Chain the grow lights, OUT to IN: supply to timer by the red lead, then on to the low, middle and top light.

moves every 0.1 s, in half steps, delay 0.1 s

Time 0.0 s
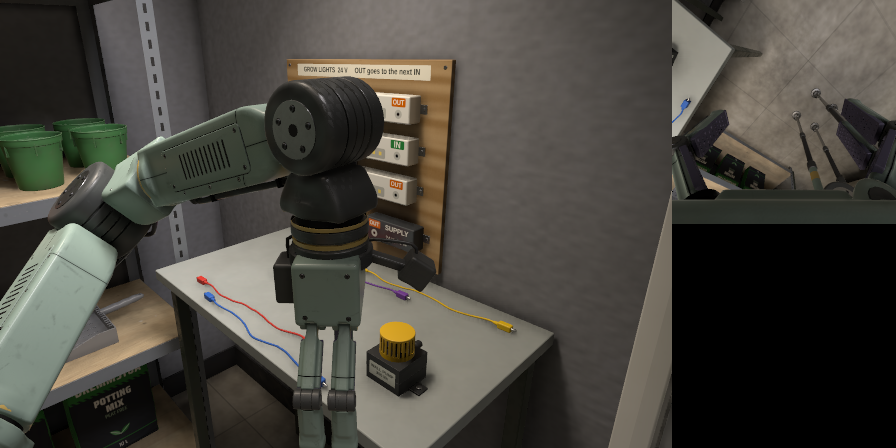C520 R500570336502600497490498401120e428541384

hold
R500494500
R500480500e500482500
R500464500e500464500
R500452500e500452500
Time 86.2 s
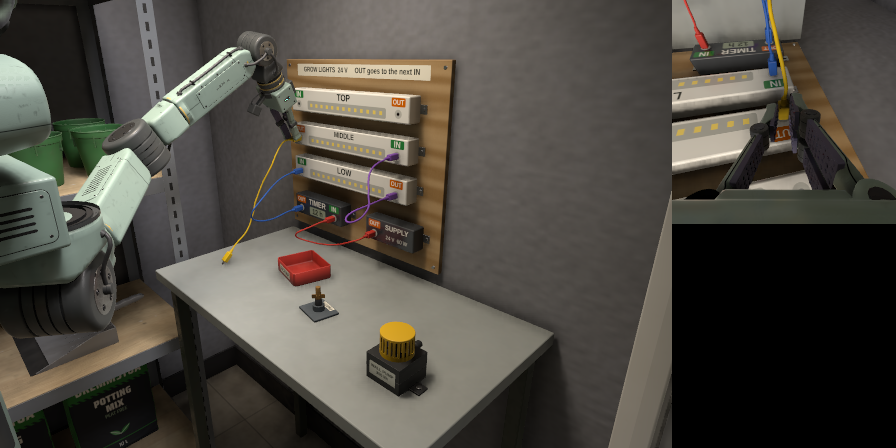C520 R469546557524585548432480570013e404539469

R503502505e489498498
R499498498e479496497
R498498497
hold
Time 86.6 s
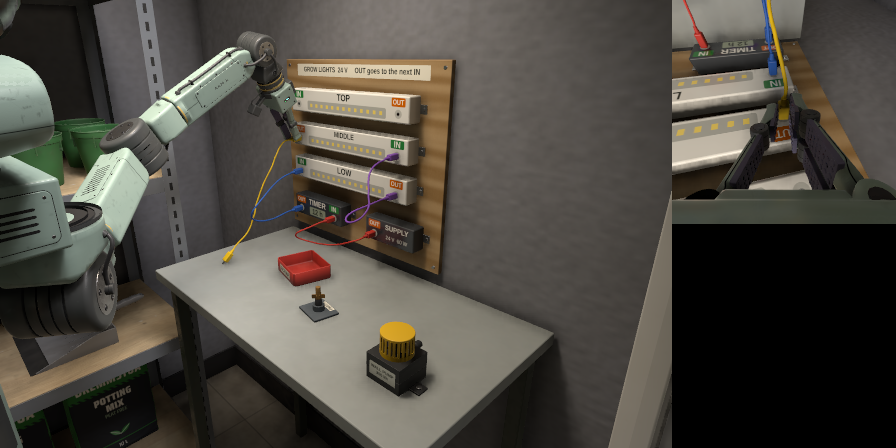C520 R469546557524584549432479570013e402539468

hold
R499498498500500500515
hold
hold
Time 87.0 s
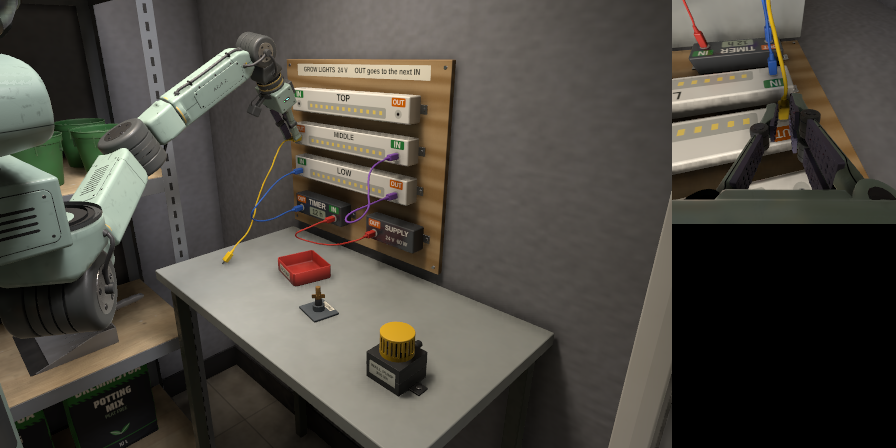C520 R469546557524584549432479570015e401539468

hold
hold
hold
R499496498
R495480489
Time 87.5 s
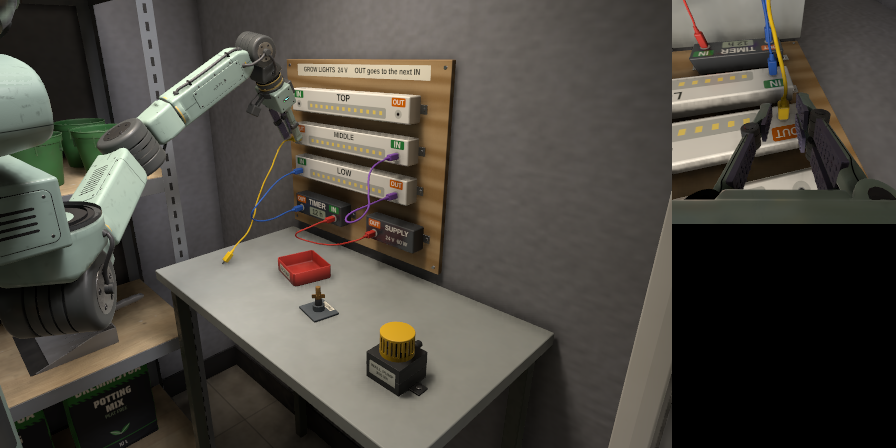C520 R469546557524584549432479570028e401539468

R487464475498502501500
R476470456497512502500
R468490442491524504500
R462520437488538508500
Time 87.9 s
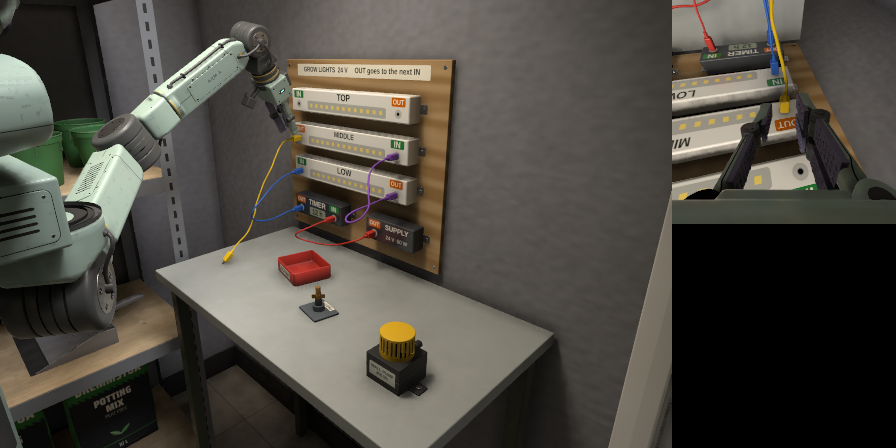C520 R466540552525584547434479572028e398537467

R461544435486546511500e440530498
R459564436484552512500e442538499
R459574436484556515500e450544499
R461580442485556517500e460546500
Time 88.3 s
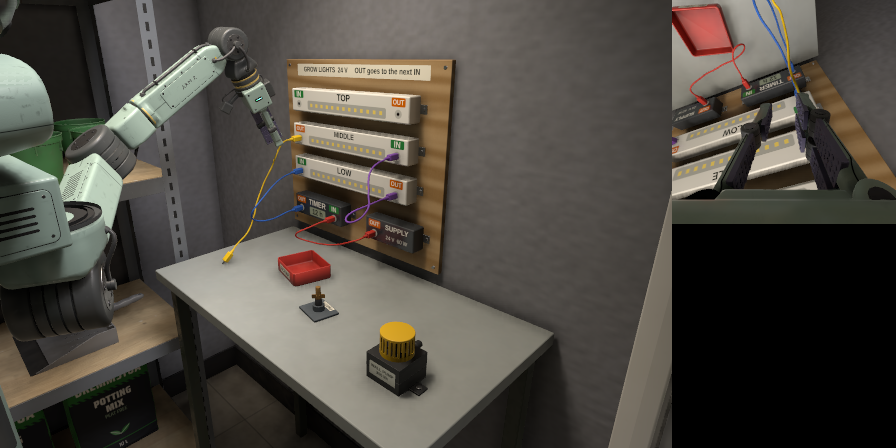C520 R458548538531590531461482590028e385543467

R461582447487558520500e465532497
R462584451488558522500e466516491
R462584455489558524500e468502487
R462584460491556523500e470494486
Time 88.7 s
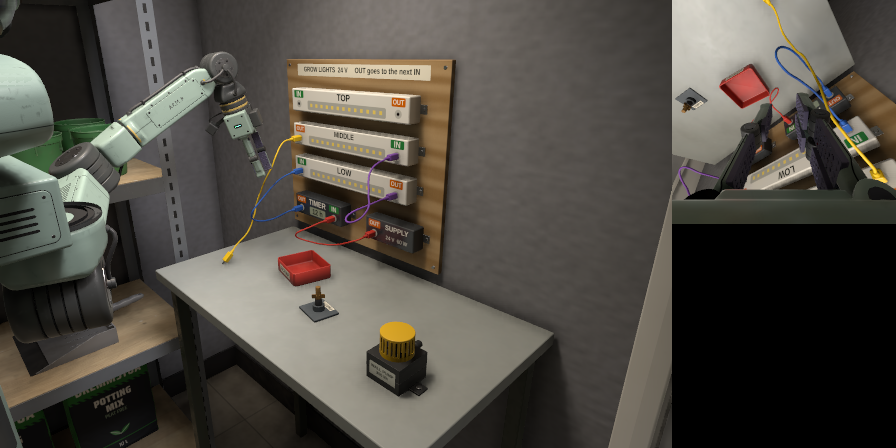C520 R450565527527596511502488599028e376550466

R463580464492556521500e475494487
R466580469495556522500e482494490
R468578473496556524500e487494491
R471574473499554524500e491502496
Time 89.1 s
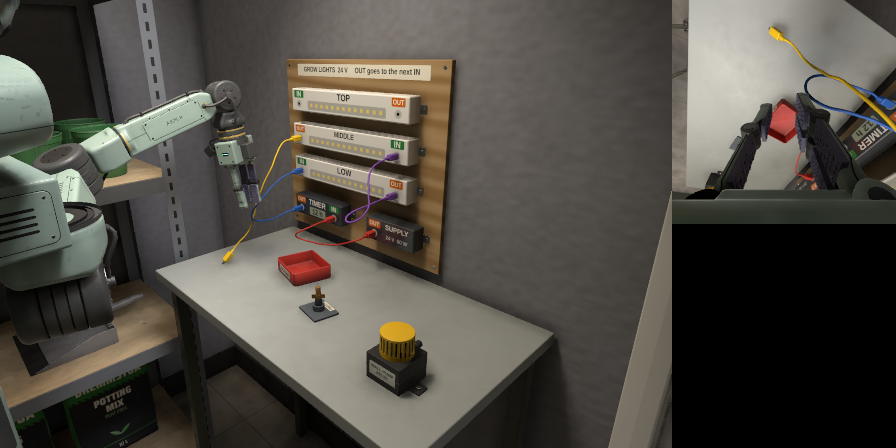C520 R442582519512599498543496590028e371549463

R470570476501554523500e492508498
R475566480501554523500e498490497
R478562483499556524500e503486498
R481552486499556524500e506494501
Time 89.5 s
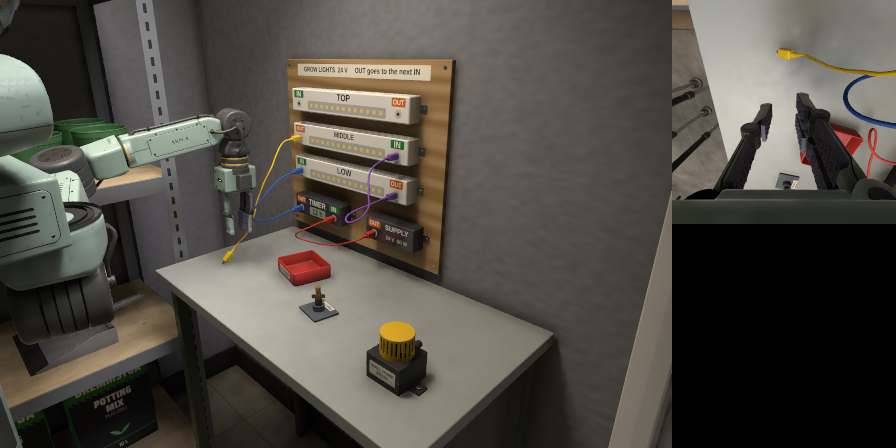C520 R436597514494600496575507566028e369549462

R485546488502554525500e508504505
R487538491502552525500e513498506
R491530494501552528500e519494507
R495518496501552531500e526484507
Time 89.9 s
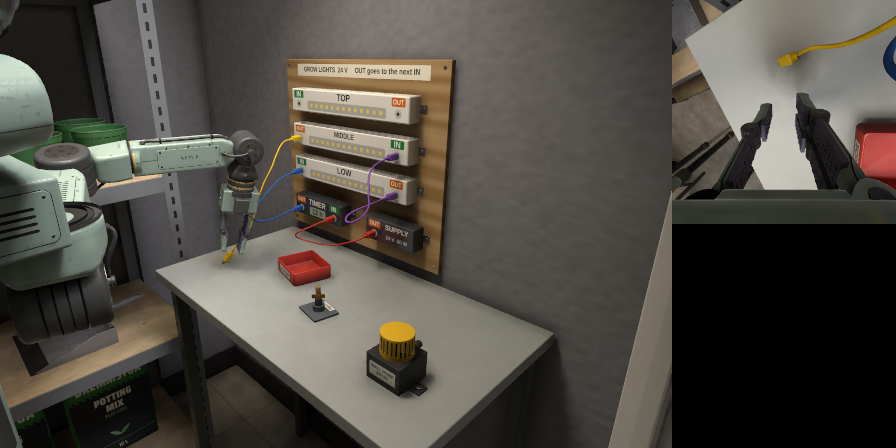C520 R433608512475597503592522532028e371548463

R500510500502550532500
R502504503504548533500
R504500507504546533500
R504500514505540530500
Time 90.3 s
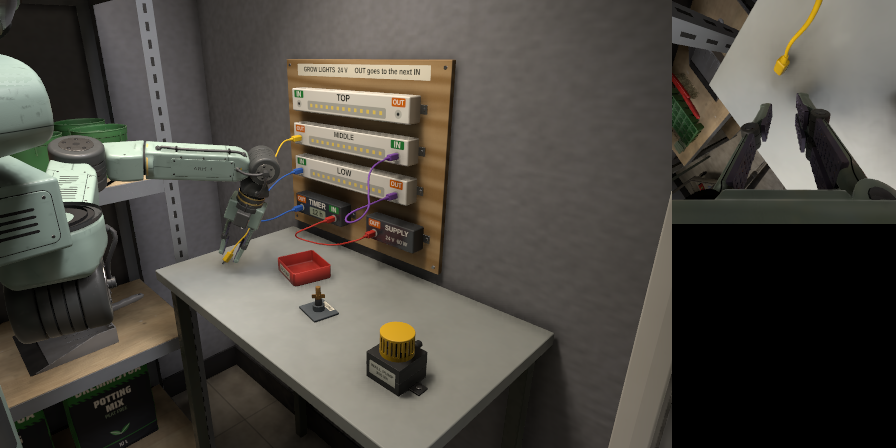C520 R432610512457589517590544498028e377545464

R502502522506534527500
R498510530505524518500
R494516532504512509500e512500504
R494514520502506503500
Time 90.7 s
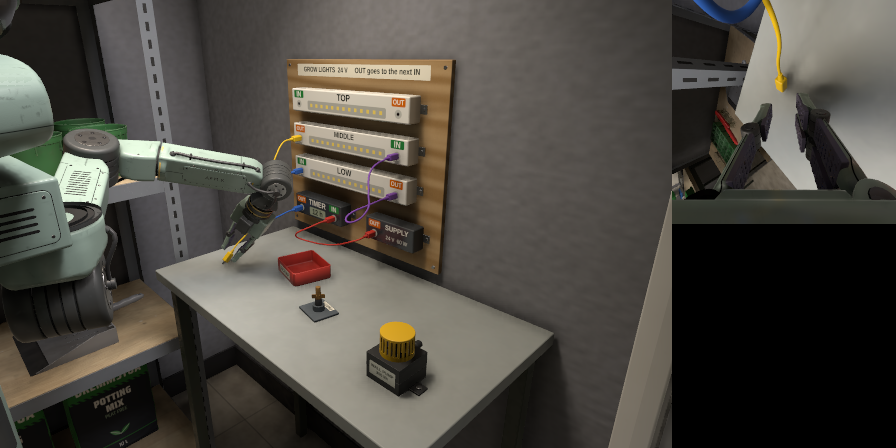C520 R433611516447578532577561479028e382543466

R498504508501502502500
hold
R500500500
hold
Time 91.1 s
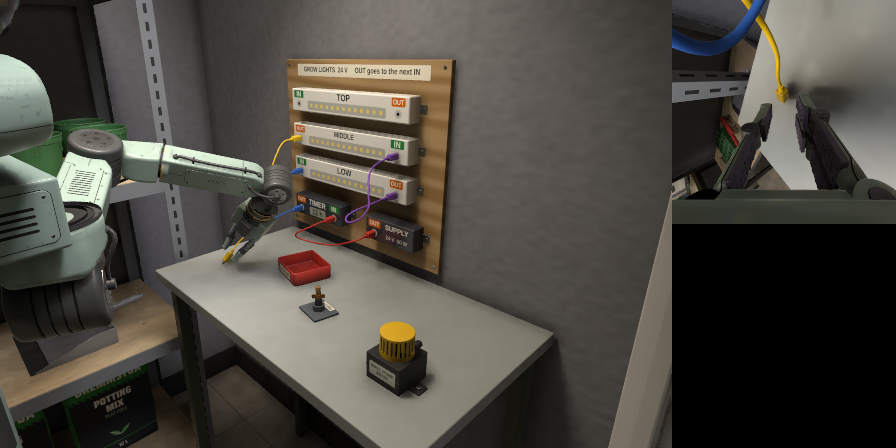C520 R432613519446577534575562478028e383543466

hold
R500480500501504497500
R497464499498508494500
R493470497499518487500
R490490495496526479500
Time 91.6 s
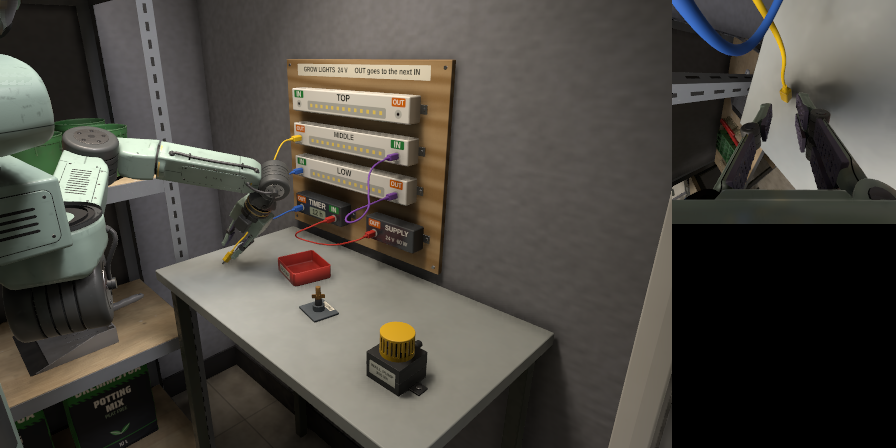C520 R432609519449578536576561475028e381541465

R481498493489534472500
R473496491482538469500
R465494489481534470500e402518444
R466498491481528474500
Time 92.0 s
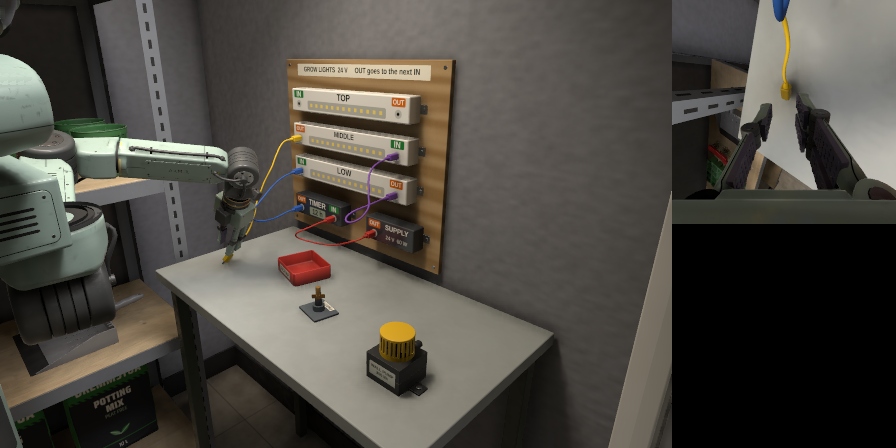C520 R428607517473588539577544454028e363542456

R481512503487520480500
R498526515492512488500
R502522515
hold
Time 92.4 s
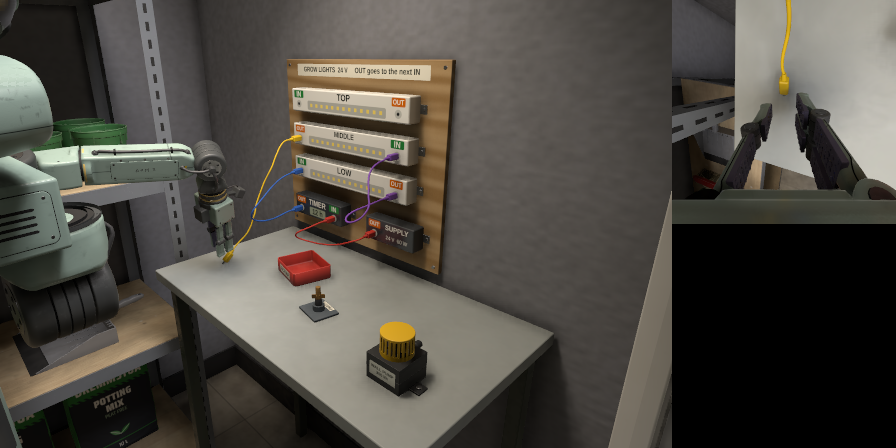C520 R424610518492594532574527438028e352548450

hold
hold
R502510511498506494500
R504520521498510489500
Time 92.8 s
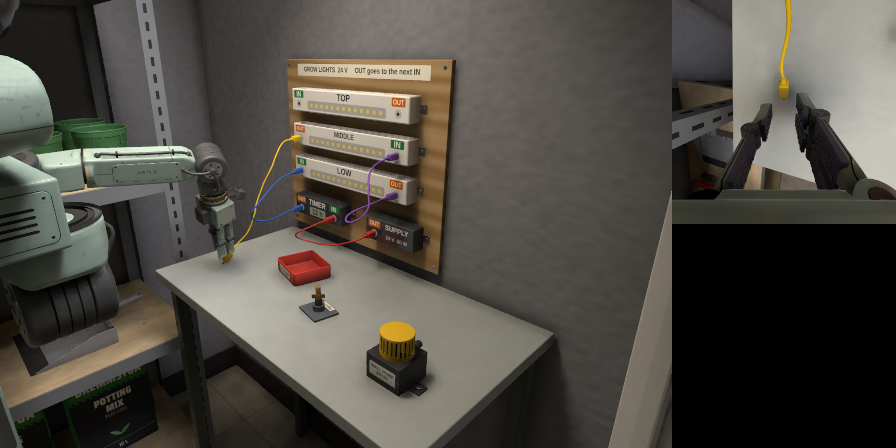C520 R424610518493594532574527438028e352548451

R508522523499508491500
R511520521500504496500
R510516515
R506512510
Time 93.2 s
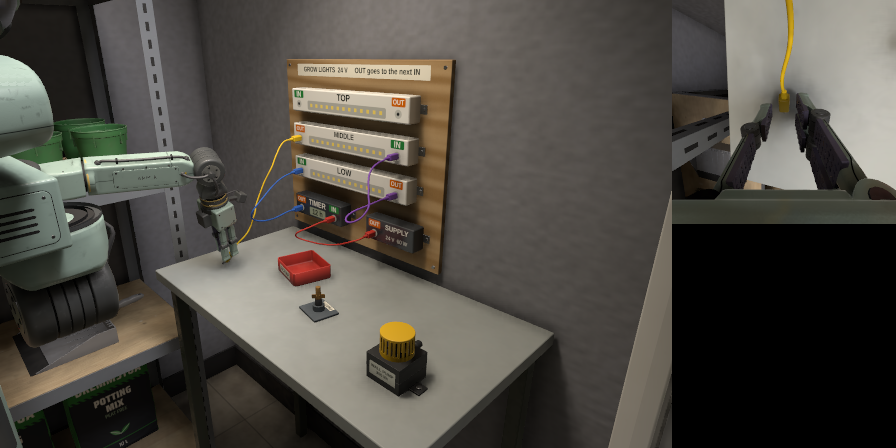C520 R425615523500595531572522434028e352553452

R503506505
hold
R500500500
R500500500500500500472
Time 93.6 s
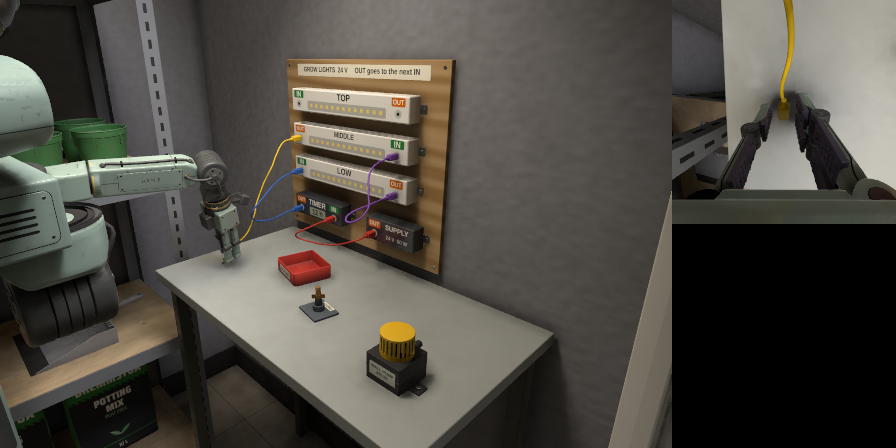C520 R426616524500595531572522434028e353555453

hold
hold
hold
hold
